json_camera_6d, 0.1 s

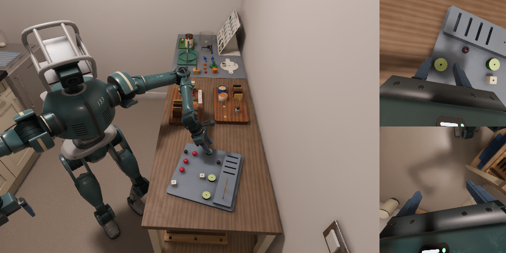R -584 324 779, 0 72 70, 72 -48 50, 110. L 102 106 1251, 49 68 55, -17 69 -70, 52. Base. Camera 1011, 0 -72 -70
{"right": {"position": [-0.584, 0.324, 0.779], "rotation": [-0.698, -0.502, 0.511, 0.716, -0.484, 0.503], "gripper": 0.110}, "left": {"position": [0.102, 0.106, 1.251], "rotation": [0.854, -0.252, -0.456, -0.171, 0.691, -0.703], "gripper": 0.052}, "base": [0.000, 0.000, 0.000]}

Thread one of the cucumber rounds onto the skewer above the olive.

{"right": {"position": [-0.584, 0.324, 0.779], "rotation": [-0.698, -0.502, 0.511, 0.716, -0.484, 0.503], "gripper": 0.110}, "left": {"position": [0.102, 0.108, 1.253], "rotation": [0.854, -0.252, -0.456, -0.171, 0.691, -0.702], "gripper": 0.052}, "base": [0.000, 0.000, 0.000]}
